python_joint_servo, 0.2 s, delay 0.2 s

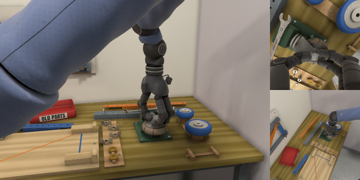R joints 14 130 -33 122 -57 26 -87, 408 -703 67, -1 1 -100, -94 -34 0, 16, tips 0 -21 158, 15 18 160, -15 17 160. Torso joints 466. Base. Camera -316 -415 434, 91 -28 -30, -30 -96 -2
arm.servo_j([0.247, 2.277, -0.578, 2.131, -0.986, 0.446, -1.523])
arm.gripper.move(0.016)
arm.move_thumb(0.000, -0.021, 0.158)
arm.move_index(0.015, 0.018, 0.160)
arm.move_middle(-0.015, 0.017, 0.160)
torso.move(0.466)
base.move(0.000, 0.000, 0.000)

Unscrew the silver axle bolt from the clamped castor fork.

arm.servo_j([0.279, 2.217, -0.540, 2.118, -1.083, 0.424, -0.734])
arm.gripper.move(0.014)
arm.move_thumb(0.000, -0.019, 0.158)
